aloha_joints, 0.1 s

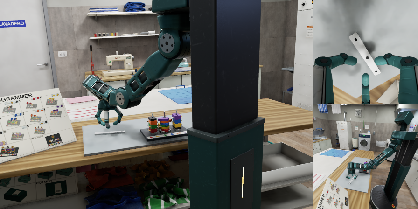R joints -7 46 60 -42 -111 -90, 599 -2 47, 0 0 -100, 12 99 0, 46, tips 0 -31 136, 27 16 136, -27 16 136. Torso joints 658. Base. Camera -602 658 473, 75 -61 -23, -64 -77 -5
[-0.130, 0.801, 1.046, -0.732, -1.938, -1.565, 0.31, 0.000, -0.031, 0.136, 0.027, 0.016, 0.136, -0.027, 0.016, 0.136, 0.658, 0.000, 0.000, 0.000]

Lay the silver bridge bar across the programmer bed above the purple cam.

[-0.128, 0.797, 1.010, -0.722, -1.906, -1.537, 0.32, 0.000, -0.031, 0.136, 0.027, 0.016, 0.137, -0.028, 0.016, 0.136, 0.658, 0.000, 0.000, 0.000]
